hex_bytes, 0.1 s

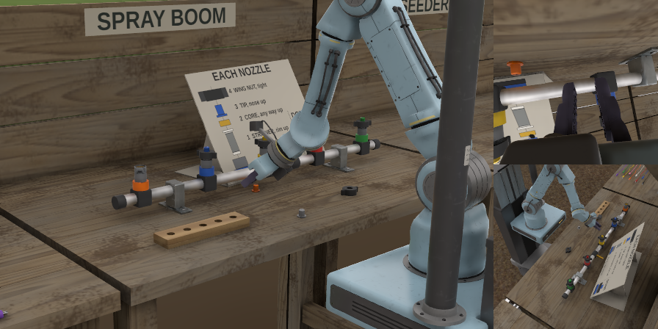R 17 498 1664, -65 69 33, -45 0 -89, 20. Base. Camera 1375, 0 27 96, 100 -1 0

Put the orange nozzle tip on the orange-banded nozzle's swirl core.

8227C28128937D187AB84800800800
